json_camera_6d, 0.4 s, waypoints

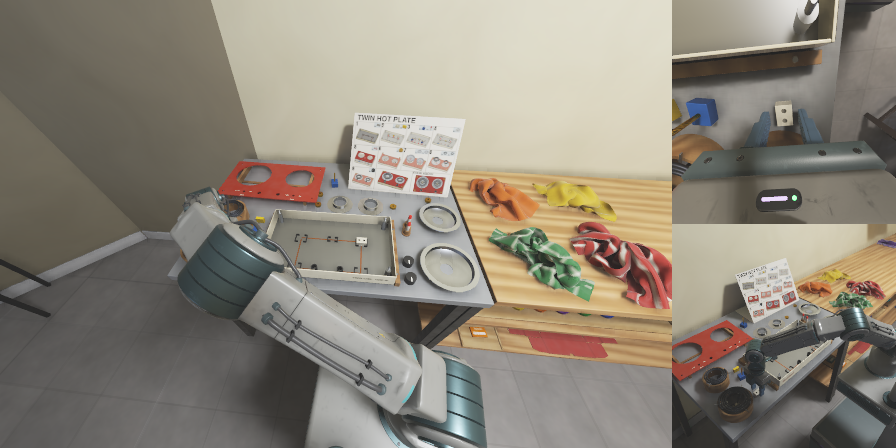R -324 98 723, 0 66 75, -10 74 -66, 40. Base. Camera 635, 0 -66 -75
{"arm": {"position": [-0.324, 0.098, 0.723], "rotation": [0.995, 0.071, -0.067, -0.097, 0.744, -0.661], "gripper": 0.040}, "base": [0.000, 0.000, 0.000]}

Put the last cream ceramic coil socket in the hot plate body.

{"arm": {"position": [-0.324, 0.103, 0.728], "rotation": [0.995, 0.071, -0.066, -0.097, 0.744, -0.661], "gripper": 0.040}, "base": [0.000, 0.000, 0.000]}
